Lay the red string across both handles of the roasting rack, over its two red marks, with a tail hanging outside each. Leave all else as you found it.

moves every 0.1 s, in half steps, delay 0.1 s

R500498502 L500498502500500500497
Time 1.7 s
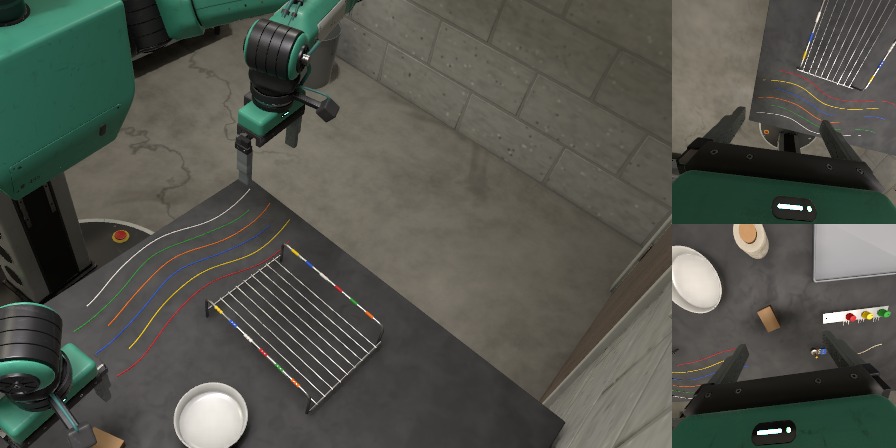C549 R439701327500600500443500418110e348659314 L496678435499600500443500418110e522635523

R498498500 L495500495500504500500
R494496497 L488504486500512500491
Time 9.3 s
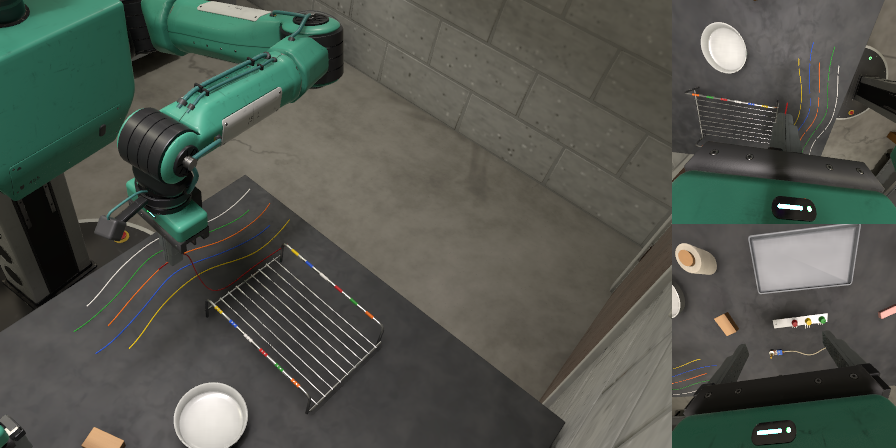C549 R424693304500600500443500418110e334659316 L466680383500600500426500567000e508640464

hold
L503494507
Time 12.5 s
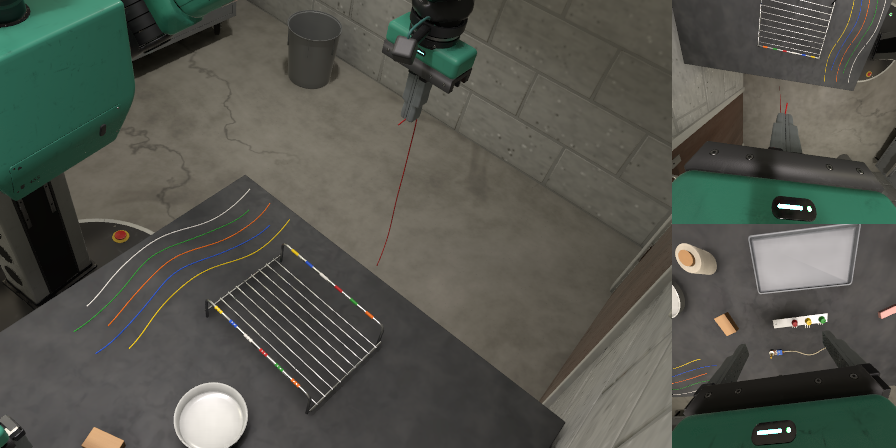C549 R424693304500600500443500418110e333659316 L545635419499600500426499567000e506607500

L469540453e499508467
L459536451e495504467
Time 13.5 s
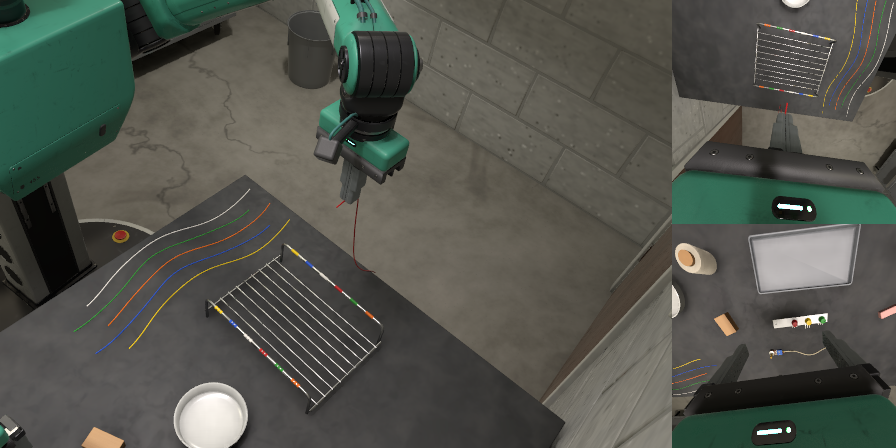C549 R424693304500600500443500418110e334659316 L525652394500600500426500567000e504610484

L482508485
L487506490
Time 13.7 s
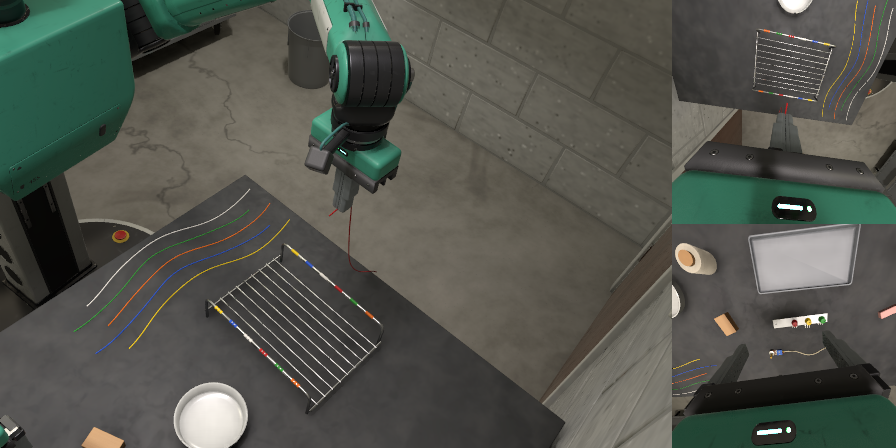C549 R424693304500600500443500418110e334659316 L523654391500600500426500567000e503611482

L493504495
hold
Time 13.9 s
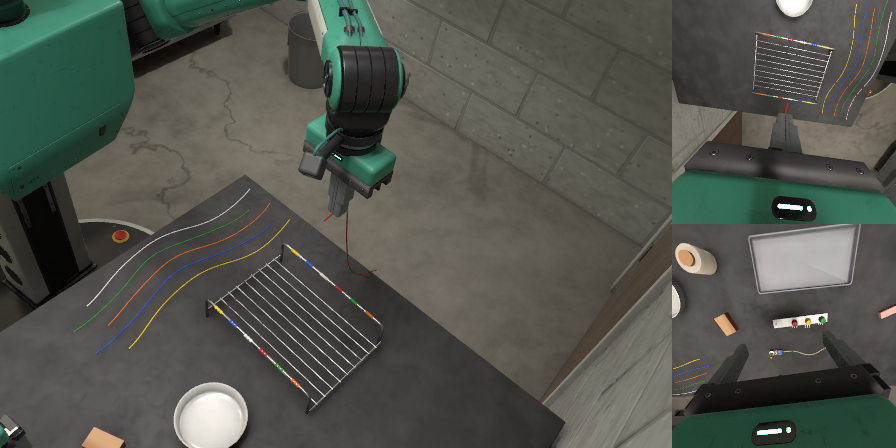C549 R424693304500600500443500418110e334659316 L522655390500600500426500567000e503611481

hold
hold
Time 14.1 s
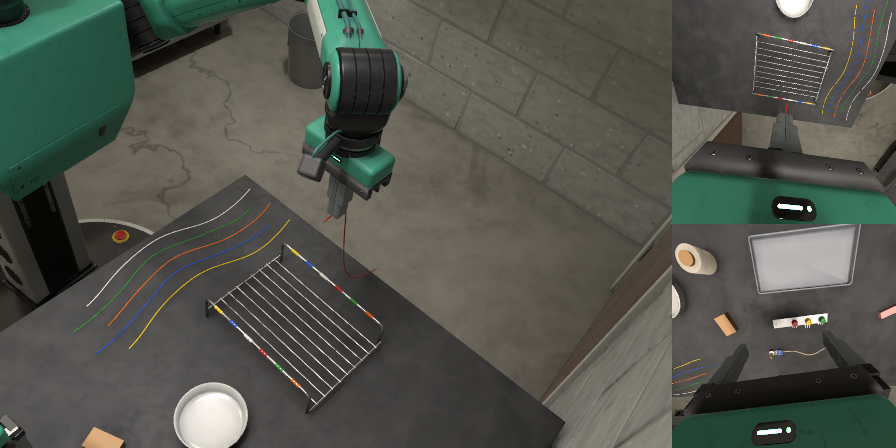C549 R424693304500600500443500418110e334659316 L522655390500600500426500567000e503611481

hold
hold
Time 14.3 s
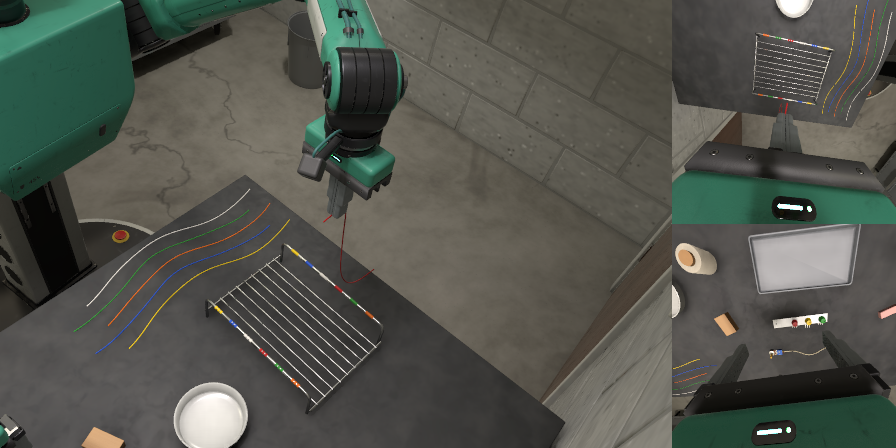C549 R424693304500600500443500418110e334659316 L522655390500600500426500567000e503611481

hold
hold
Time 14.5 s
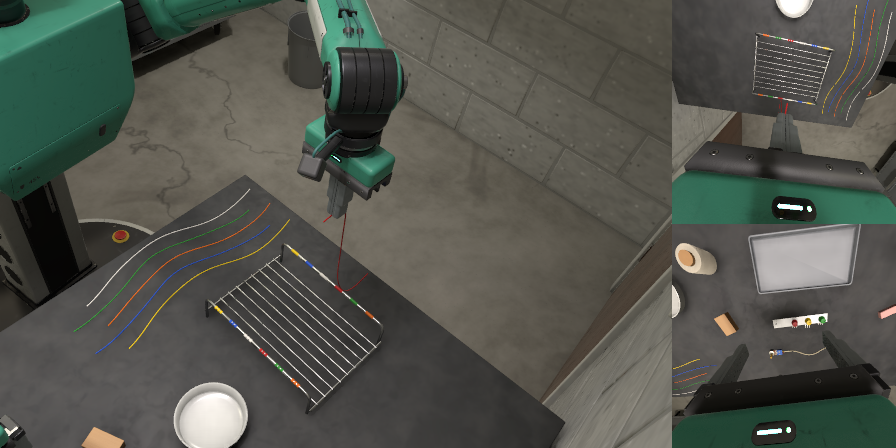C549 R424693304500600500443500418110e334659316 L522655390500600500426500567000e503611481

L497498495
L490502486
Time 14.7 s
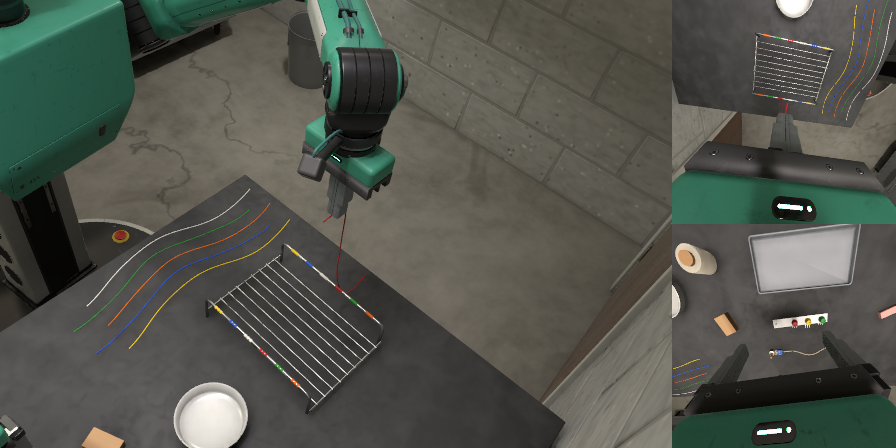C549 R424693304500600500443500418110e334659316 L522655389500600500426500567000e503611480

L482510471
L474520460
